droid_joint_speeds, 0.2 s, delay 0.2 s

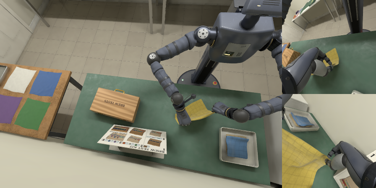R joints 67 62 -71 102 76 -46 9, 583 -249 948, 8 11 -99, 85 51 12, 0, tips 16 40 123, 16 54 124, 7 45 62, -10 43 56, -22 42 51. L joints 87 11 -92 75 118 -80 -80, 477 -40 947, 9 7 -99, 77 63 11, 0, tips 16 -39 123, 17 -54 124, 7 -45 63, -10 -43 56, -22 -42 51. Torso joints 690. Base. Camera 782 -423 1960, -33 -15 -93, -16 98 -10

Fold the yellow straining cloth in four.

[0.00, -0.21, -0.05, -0.21, -0.13, -0.01, 0.05, 1.00, 0.000, 0.000, 0.000, 0.000, 0.000, 0.000, 0.000, 0.000, 0.000, 0.000, 0.000, 0.000, 0.000, 0.000, 0.000, -0.02, -0.04, -0.13, -0.28, 0.11, -0.01, -0.27, 1.00, 0.000, 0.000, 0.000, 0.000, 0.000, 0.000, 0.000, 0.000, 0.000, 0.000, 0.000, 0.000, 0.000, 0.000, 0.000, -0.004, 0.000, 0.000, 0.00]
